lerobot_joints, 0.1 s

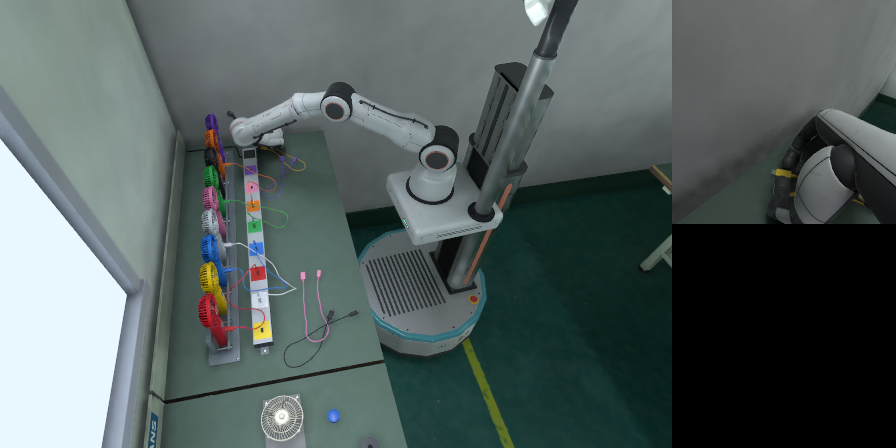R joints 30 65 58 156 -87 3, 590 -535 1, 14 -44 -89, -92 -39 5, 5, tips 25 48 154, 25 86 157, 9 62 105, -14 57 94, -31 55 85. Torso joints 479. Base. Camera 633 906 1137, -15 -62 -77, -97 25 -1
{"j1.pos": 30.1, "j2.pos": 64.7, "j3.pos": 57.8, "j4.pos": 155.9, "j5.pos": -87.2, "j6.pos": 3.2, "grip.pos": 4, "thumb_x.pos": 25.3, "thumb_y.pos": 48.2, "thumb_z.pos": 154.1, "index_x.pos": 25.4, "index_y.pos": 86.5, "index_z.pos": 156.7, "middle_x.pos": 9.0, "middle_y.pos": 62.2, "middle_z.pos": 105.3, "ring_x.pos": -13.8, "ring_y.pos": 56.9, "ring_z.pos": 93.8, "little_x.pos": -30.5, "little_y.pos": 55.4, "little_z.pos": 84.8, "t1.pos": 479.4, "forward.pos": 0.0, "left.pos": 0.0, "turn_left.pos": 0.0}

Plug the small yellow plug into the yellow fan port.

{"j1.pos": 29.7, "j2.pos": 64.7, "j3.pos": 58.0, "j4.pos": 155.5, "j5.pos": -87.5, "j6.pos": 3.5, "grip.pos": 1, "thumb_x.pos": 23.3, "thumb_y.pos": 52.2, "thumb_z.pos": 155.1, "index_x.pos": 25.4, "index_y.pos": 81.5, "index_z.pos": 156.7, "middle_x.pos": 8.9, "middle_y.pos": 62.3, "middle_z.pos": 105.6, "ring_x.pos": -13.8, "ring_y.pos": 57.0, "ring_z.pos": 93.9, "little_x.pos": -30.3, "little_y.pos": 55.4, "little_z.pos": 84.9, "t1.pos": 479.2, "forward.pos": 0.0, "left.pos": 0.2, "turn_left.pos": 0.0}
